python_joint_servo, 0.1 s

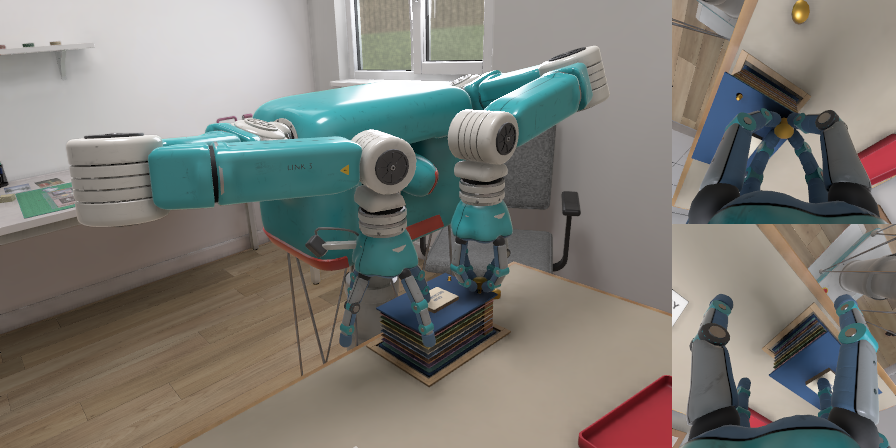R joints 80 78 -69 132 98 -85 -19, 347 -266 950, 0 0 -100, -1 100 0, 126, tips 0 -73 123, 72 0 123, 0 73 123, -72 0 123. L joints 108 9 -83 78 -75 81 168, 377 -108 954, 1 0 -100, 19 98 0, 15, tips 0 14 121, 14 0 122, 0 -14 122, -14 0 121. Torso joints 402. Base. Camera 780 -653 1308, -76 55 -36, 61 79 -8
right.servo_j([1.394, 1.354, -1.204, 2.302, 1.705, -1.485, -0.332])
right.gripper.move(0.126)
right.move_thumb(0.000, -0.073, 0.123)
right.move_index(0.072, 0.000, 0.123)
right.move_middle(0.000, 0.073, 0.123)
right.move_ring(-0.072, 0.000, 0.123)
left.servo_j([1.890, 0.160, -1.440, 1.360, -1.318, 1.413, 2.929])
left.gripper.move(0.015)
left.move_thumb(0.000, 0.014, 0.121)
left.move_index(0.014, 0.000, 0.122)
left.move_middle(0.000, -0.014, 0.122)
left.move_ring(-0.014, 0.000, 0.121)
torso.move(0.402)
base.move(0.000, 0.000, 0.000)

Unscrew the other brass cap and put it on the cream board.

right.servo_j([1.395, 1.349, -1.208, 2.302, 1.700, -1.491, -0.328])
right.gripper.move(0.117)
right.move_middle(0.000, 0.069, 0.124)
left.servo_j([1.902, 0.178, -1.426, 1.369, -1.306, 1.429, 2.905])
left.gripper.move(0.000)
left.move_thumb(0.000, 0.009, 0.118)
left.move_index(0.003, 0.000, 0.117)
left.move_middle(0.000, -0.004, 0.117)
left.move_ring(-0.005, 0.000, 0.116)
base.move(0.000, 0.000, -0.001)
